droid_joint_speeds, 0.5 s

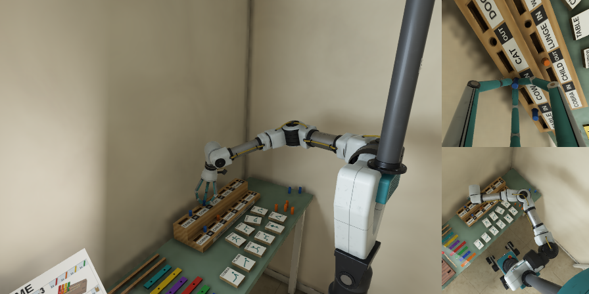R joints 90 19 -106 77 82 -66 -68, 730 -49 107, 21 4 -98, -62 78 -10, 16, tips 0 -15 198, 12 7 199, -12 7 199. Torso joints 392. Base. Camera -147 762 847, 64 -68 -35, -73 -68 0

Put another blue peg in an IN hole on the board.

[0.15, 0.11, 0.07, 0.19, 0.03, -0.15, 0.11, 0.85, 0.000, -0.007, 0.002, 0.007, 0.005, 0.002, -0.009, 0.005, 0.000, 0.000, 0.000, 0.000, 0.000]
